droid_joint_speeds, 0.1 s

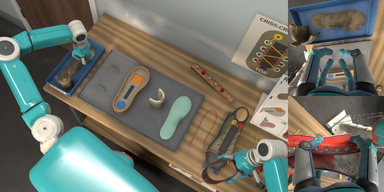R joints 91 81 -77 104 127 -96 -59, 378 -314 262, -31 21 -93, -16 95 27, 93, tips 0 -50 124, 52 0 123, 0 56 124, -62 0 125. L joints 102 96 -111 103 -77 74 68, 405 499 169, -1 5 -100, 68 73 3, 26, tips 0 20 123, 20 0 123, 0 -20 123, -20 0 123. Torso joints 429. Base. Camera 16 -180 1343, 32 26 -91, 64 -77 1

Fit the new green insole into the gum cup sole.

[0.01, 0.00, 0.00, 0.01, 0.00, 0.00, 0.01, 0.38, 0.000, 0.000, 0.000, 0.000, 0.000, 0.000, 0.000, 0.000, 0.000, 0.000, 0.000, 0.000, 0.10, -0.38, 0.08, 0.32, -0.03, -0.01, 0.73, 0.80, 0.000, 0.000, 0.000, 0.000, 0.000, 0.000, 0.000, 0.000, 0.000, 0.000, 0.000, 0.000, 0.001, 0.000, 0.000, 0.00]
